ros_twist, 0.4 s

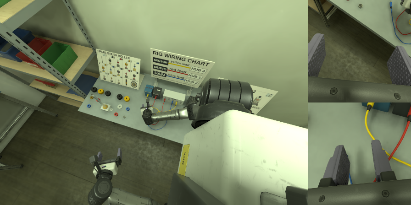R 347 -376 91, 38 -71 -60, -88 -48 0, 36. L 398 23 314, 35 -71 -62, -89 -45 1, 94. Base. Camera 178 -57 963, 12 -39 -91, -96 -29 0

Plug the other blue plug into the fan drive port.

right_twist: {linear: {x: 0.076, y: 0.043, z: -0.023}, angular: {x: -0.01, y: 0.00, z: 0.21}}
right_gripper: {position: 0.036}
left_twist: {linear: {x: 0.000, y: 0.000, z: 0.000}, angular: {x: 0.00, y: 0.00, z: 0.00}}
left_gripper: {position: 0.094}
cmd_vel: {linear: {x: 0.000, y: 0.000}, angular: {z: 0.000}}
